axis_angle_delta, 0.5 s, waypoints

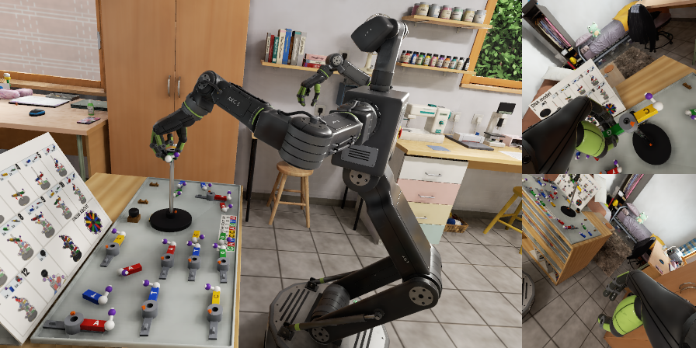R 359 -333 308, 0 0 -100, 71 70 -1, 32, tips 15 23 124, 24 70 126, 6 70 125, -10 40 66, -21 39 60. L 452 496 238, 4 -5 -100, -85 -53 -1, 11, tips 15 -33 124, 23 -59 125, 6 -59 125, -10 -43 56, -22 -42 51. Base. Camera -123 1149 547, 39 -84 -37, -88 -45 11

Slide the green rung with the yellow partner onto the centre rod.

right position: 0.0 0.0 0.0; gripper: 3.2; thumb: 0.0 0.0 0.0; index: 0.0 0.1 0.0; ring: 0.0 0.0 0.0; little: 0.0 0.0 0.0
left position: -0.1 0.0 -12.0; rotation: 0.77 0.53 -0.35 0.2; gripper: 0.0; thumb: 0.2 -2.0 -0.7; index: -0.2 1.1 -0.4; middle: -0.1 1.0 -0.4; ring: 0.0 0.0 0.0; little: 0.1 0.1 0.1
base: 0.0 0.0 0.0
